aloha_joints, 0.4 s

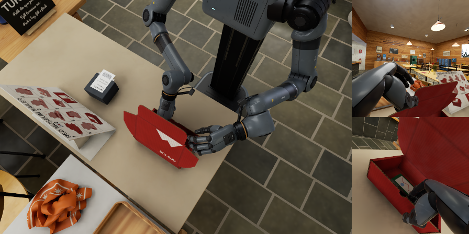R joints 23 30 -58 105 5 -67 55, 515 -23 859, -1 0 -100, 97 25 -1, 30, tips 17 24 123, 26 70 125, 6 70 125, -15 70 121. L joints -1 27 -4 126 56 -42 21, 568 152 1092, 32 -75 -58, -88 -1 -47, 31, tips 17 -23 123, 26 -70 125, 6 -70 124, -15 -70 121. Torso joints 740. Base. Camera 752 246 1821, -26 -24 -93, -61 79 -4
[-0.024, 0.476, -0.062, 2.200, 0.978, -0.733, 0.361, 0.32, 0.017, -0.023, 0.123, 0.026, -0.070, 0.125, 0.006, -0.070, 0.124, -0.015, -0.070, 0.121, 0.396, 0.528, -1.011, 1.836, 0.095, -1.167, 0.964, 0.31, 0.017, 0.024, 0.123, 0.026, 0.070, 0.125, 0.006, 0.070, 0.125, -0.015, 0.070, 0.121, 0.740, 0.000, 0.000, 0.000]

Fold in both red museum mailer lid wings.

[0.007, 0.401, -0.156, 2.127, 0.877, -0.675, 0.355, 0.24, 0.017, -0.025, 0.123, 0.025, -0.067, 0.125, 0.006, -0.067, 0.124, -0.014, -0.066, 0.121, 0.396, 0.528, -1.011, 1.837, 0.095, -1.168, 0.965, 0.23, 0.017, 0.027, 0.123, 0.025, 0.065, 0.125, 0.006, 0.065, 0.125, -0.015, 0.065, 0.121, 0.740, 0.000, 0.000, 0.000]
